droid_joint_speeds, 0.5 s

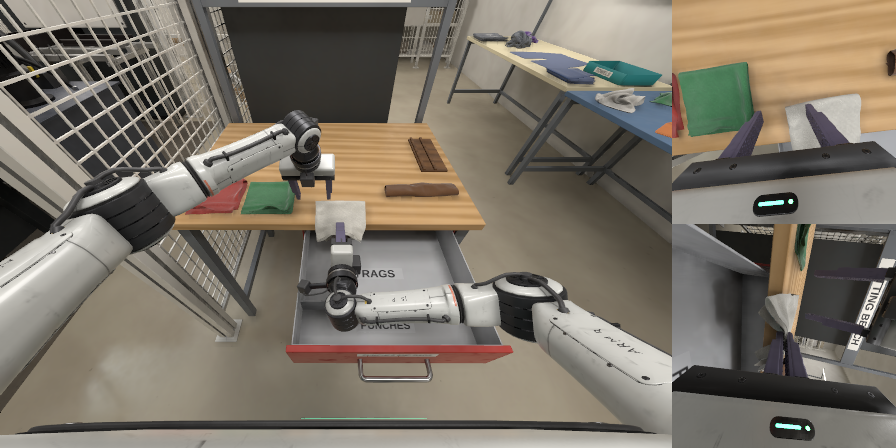R joints 50 14 -100 91 -31 -84 15, 563 -12 881, 98 0 -20, 20 0 98, 5. L joints 76 10 -76 59 56 -78 49, 661 67 923, 36 0 -93, 0 -100 0, 80. Torso joints 406. Base. Head 0 49. Camera 148 0 1372, 66 0 -75, 0 -100 0

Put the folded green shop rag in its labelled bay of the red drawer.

[0.13, 0.11, 0.30, 0.56, 0.68, -0.24, -0.46, 0.95, -0.03, 0.38, 0.05, 0.04, 0.08, 0.17, -0.33, 0.35, 0.001, 0.000, 0.000, 0.000, 0.00, 0.00]
